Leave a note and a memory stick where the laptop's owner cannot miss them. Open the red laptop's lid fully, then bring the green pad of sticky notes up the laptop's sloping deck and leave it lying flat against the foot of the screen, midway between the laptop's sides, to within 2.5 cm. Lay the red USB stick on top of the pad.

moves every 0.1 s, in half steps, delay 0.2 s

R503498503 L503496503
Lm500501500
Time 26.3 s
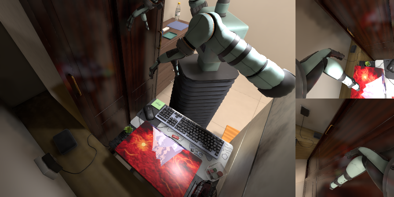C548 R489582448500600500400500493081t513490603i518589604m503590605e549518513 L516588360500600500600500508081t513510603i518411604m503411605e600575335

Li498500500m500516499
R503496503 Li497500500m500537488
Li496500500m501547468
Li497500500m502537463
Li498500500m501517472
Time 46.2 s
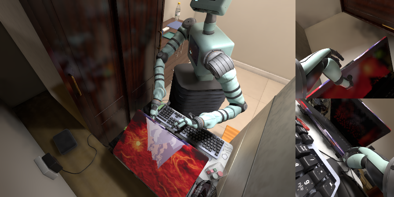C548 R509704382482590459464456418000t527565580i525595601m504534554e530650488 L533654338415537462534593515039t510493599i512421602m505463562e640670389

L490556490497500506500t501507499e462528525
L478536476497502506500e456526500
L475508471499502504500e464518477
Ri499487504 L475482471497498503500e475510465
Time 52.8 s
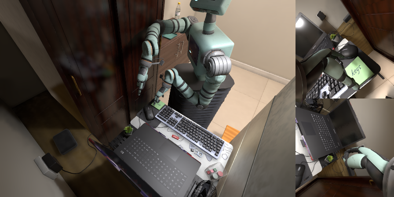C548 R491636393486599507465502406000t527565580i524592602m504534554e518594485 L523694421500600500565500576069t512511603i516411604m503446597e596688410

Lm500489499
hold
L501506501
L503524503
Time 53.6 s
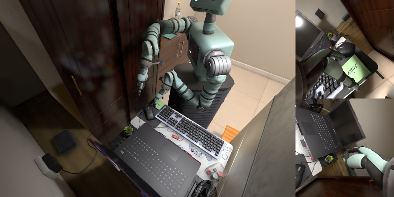C548 R491636393486599507465502406000t527565580i524592602m504534554e518594485 L522700421500600500565500576081t512511603i518411604m503411605e596688405

L501514501
hold
hold
L501498501500502500500t500498501i500506501m500504500
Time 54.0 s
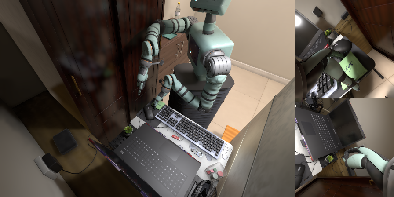C548 R491635393486599507465502406000t527565580i524592602m504534554e518594485 L522705421500600500565500576081t512511603i518411604m503411605e597687401

Lt500495501i500508501m500506500
Li500508501
L503496503t500495501i500506500m500506501
Li500503500m500507501
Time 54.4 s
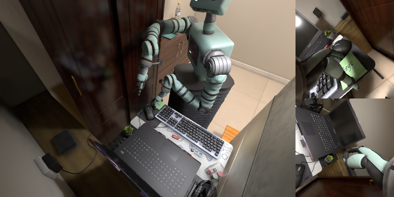C548 R491636393486599507465502406000t527565580i524592602m504534554e518594485 L522705421500600500566500576080t512508604i518418605m503414605e597687401

Lt500501500i499500500
L501498501m500505500
Li500503500m501500500
Lt500494502i500506501m500501500
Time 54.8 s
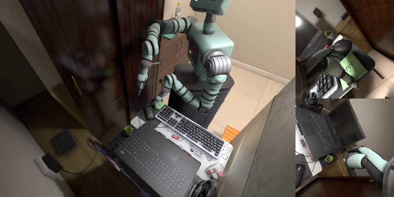C548 R491636393486599507465502406000t527565580i524592602m504534554e518594485 L522705421500600500566500576076t513507604i518419605m503419605e597687401

Lt500489503i500509501m500503500
L501494501t500486503i500509501m500505500
L498476496497498500500
L495456485494496500500t501486502i500511500m500505500
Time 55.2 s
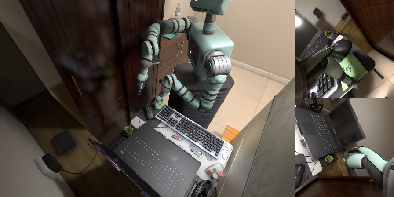C548 R491635393486599507465502406000t527565580i524592602m504534554e518594485 L522705421500600500566500576073t512506604i518421605m504420605e597687401

L491446461490496502500
L484448438486494500500m500505500e473500491
L481460418483494500500
L479470409484494502500
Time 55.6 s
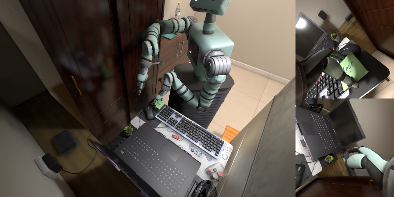C548 R491635394486599507465502406000t527565580i524592602m504534554e518594485 L521696414500600494563504577072t513506605i518422605m504421605e595688404

L481476404487494502500
L484480404489496500500e487486430
L485484403490498502500e492480418
L486486401493498502500e499474417
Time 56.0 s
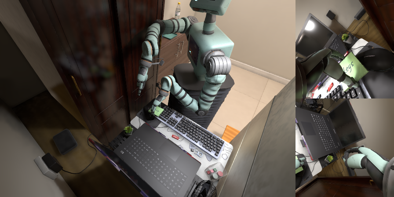C548 R491636393486599507465502406000t527565580i524592602m504534554e518594485 L516690393500599485560512579072t513506604i518422605m504421605e590687395

L488488400496498502500e505468416
L489488401496500502500e511460416
L491488403496500502500e515454418
L492488401499500504500
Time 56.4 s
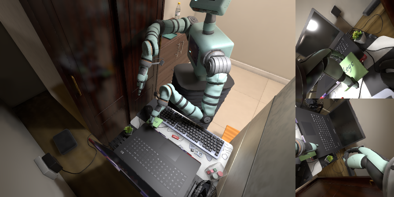C548 R491636393486599507465502406000t527565580i524592602m504534554e518594485 L512688370500598481559516579072t513506604i518422605m504421605e590681377

L493488400502502504500
L493490400
L496492400503504503500e524444440
L499494400507504504500e524442446
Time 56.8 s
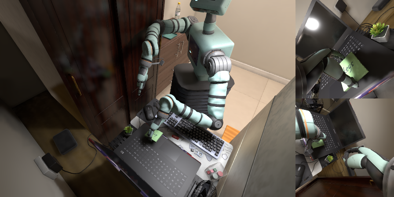C548 R491636393486599507465502406000t527565580i524592602m504534554e518594485 L510686347498598481559517579072t513506604i518422605m504421605e594670360

L499498405509504503500
L498502412509506503500
L500510428507506504500
L500518445507504504500
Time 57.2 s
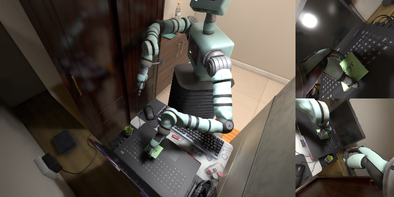C548 R491635393486599507465502406000t527565580i524592602m504534554e518594485 L509686325496599486562513578072t513506604i518422605m504421605e599659349

L501522465
L500520483501502501500
L501510496
L501502501
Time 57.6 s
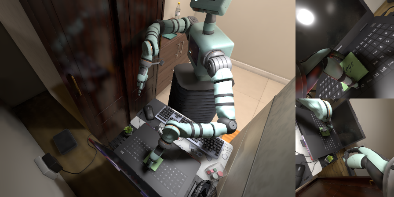C548 R491636393486599507465502406000t527565580i524592602m504534554e518594485 L508691314494599491564511576072t513506604i518422605m504421605e600655347

hold
hold
Lt500489502i499507500m500503500
Lt500496501i500502500m500501500
Lt500501500i500499500m500499500
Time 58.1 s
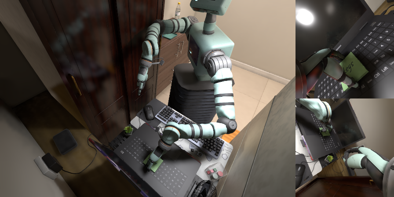C548 R491635394486599507465502406000t527565580i524592602m504534554e518594485 L508692314493599491564511576072t513507604i518422605m504422605e600655347

Lt500501500i500499500m500498500
Lt500501500i500498500m500497500
Lt500501499i500497500m500496500
Lt500502499i500493500m500491500
Li500491499m500487500
Lt500501500m500487500
Lm500491500
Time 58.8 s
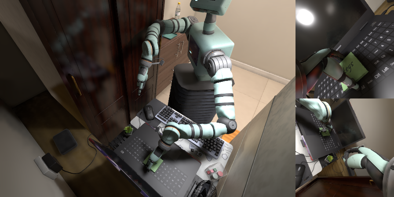C548 R491635393486599507465502406000t527565580i524592602m504534554e518594485 L508692314493599491564511576079t513510603i518417605m504418605e600655347

L503498503m500495500
Lm500498500
L501496501m500500501
L499494499493500507500m500502500
L496490496485502513500m500503500
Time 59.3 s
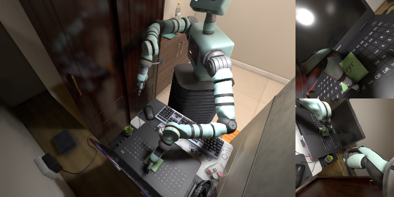C548 R491636393486599507465502406000t527565580i524592602m504534554e518594485 L508692314493599491564511576081t513511603i518411604m504405605e600655347

L493486493479502519500m500504500
L490482488476502522500m500503500
L487482485475502520500
L485482483474502522500t500498501m500502500
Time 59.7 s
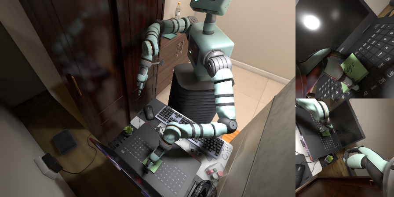C548 R491635393486599507465502406000t527565580i524592602m504534554e518594485 L506691312484597482563524574081t513512603i518411604m504408605e602657348

L485482483475502523500
L485484483475502523500t500497501
L488486486475502520500
L491488492476502519500e498524523
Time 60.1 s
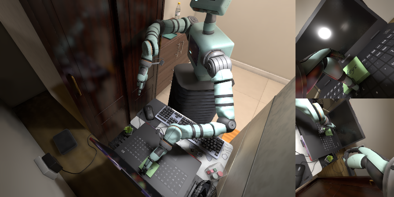C548 R491635393486599507465502406000t527565580i524592602m504534554e518594485 L503687308469588465558547566081t513511603i518411604m504410605e604661352

L496492496479502519500e498524523
L498494496482502516500
L498498496490500510500t500494502
hold
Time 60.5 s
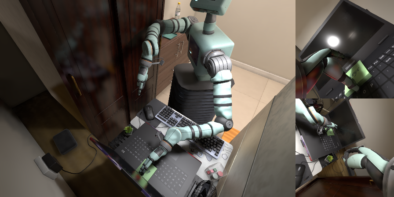C548 R492635394486599507465502406000t527565580i524592602m504534554e518594485 L500684305456576452551565556081t513514602i518411604m504411605e604666356

Lt500491503
Lt500490503
L500500497497500500500t500492503i500507501m500503500
L506488508497498489500t500494502m500506500
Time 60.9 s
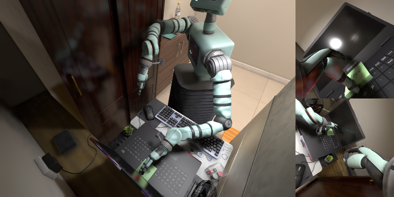C548 R492635394486599507465502406000t527565580i524592602m504534554e518595485 L500683305454573450549569554081t512516601i518411604m504411605e604667358

L512474522497498477500t500495502i500505501
L513470529501496470500t500495502i500502501m500500501
L512474531503494467500t500489503i500505501m500504500
L508480530503492465500t500487503i500506501m500504500
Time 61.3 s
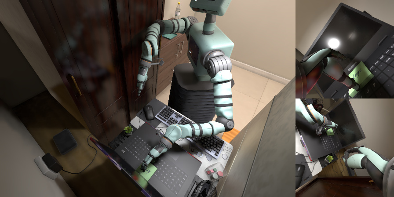C548 R491636393486599508465502406000t527565580i524592602m504534554e518595485 L502681308463578449557562554081t513510603i518417605m504416605e605665356

L505484527506492464500t500497501i500499500m500499500
L505488524508492466500t500495500i500501500m500500501e459494491
L506490525508494466500t500503499i500496499m500499500
L509490525511496466500
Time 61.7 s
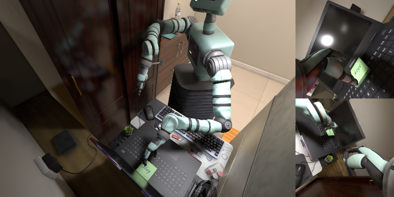C548 R491635394486599507465502406000t527565580i524592602m504534554e518594485 L504677314488586451568543560070t513501606i518420606m504417605e600663353

L512490528515496467500
L516494532516498469500t500502499
L521496536518502470500
L526498539519506471500
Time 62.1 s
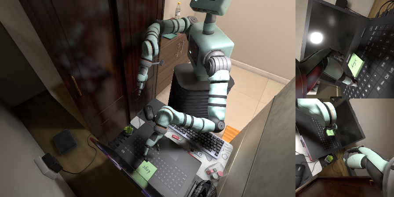C548 R491636393486599507465502406000t527565580i524592602m504534554e518594485 L507677320512590459574519565073t513503605i518418605m504417605e591663353

L532502542521512475500
L541504544522518483500
L546506544524522487500
L548508543521526492500
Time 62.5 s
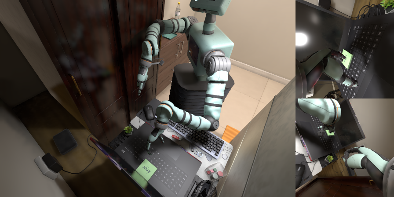C548 R491636393486599507465502406000t527565580i524592602m504534554e518594485 L513678329528592471580495560074t513504604i518418605m504417605e586667357

L546508541518528498500
L545510537518530501500
L545510534516532504500
L543510533514532505500
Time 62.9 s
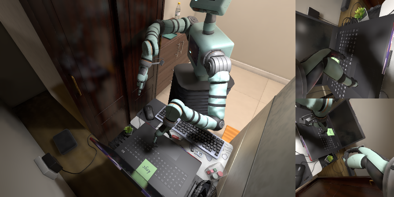C548 R491635393486599507465502406000t527565580i524592602m504534554e518594485 L523680338527594479590483540074t513504604i518418605m504417605e595669359

L542510532513532507500
L540510530510532507500
L539510529509532508500
L537510527507534510500
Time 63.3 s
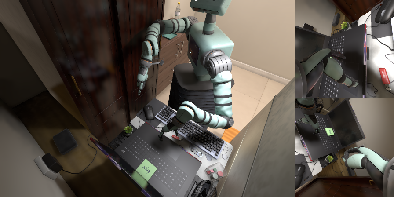C548 R491635393486599507465502406000t527565580i524592602m504534554e518594485 L531683344519597483597484517074t513504604i518418605m504417605e609670363

L537510525506534508500
L536512523504534510500
L534512522504534510500e535508539
L532514522503532508500e529506536
